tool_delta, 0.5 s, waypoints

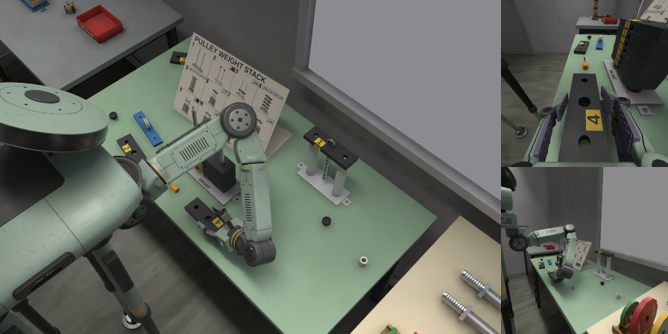R -140 1363 753, -61 43 66, 73 -1 68, 54. Base. Camera 1418, -1 82 57, 100 1 0

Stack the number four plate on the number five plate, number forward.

R546500458555502475490 B500500500
